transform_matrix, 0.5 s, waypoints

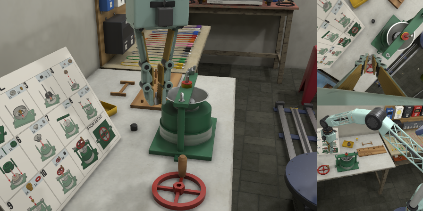R 723 738 198, 1 2 -100, -86 -50 -2, 16. Camera 560 1462 517, 19 -88 -43, -98 -21 -1
matrix: 0.503 -0.864 0.014 0.723 -0.864 -0.503 0.017 0.738 -0.008 -0.021 -1.000 0.198; gripper: 0.016

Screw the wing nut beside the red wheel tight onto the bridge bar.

matrix: 0.559 -0.829 0.003 0.681 -0.829 -0.559 0.002 0.696 0.000 -0.004 -1.000 0.223; gripper: 0.000
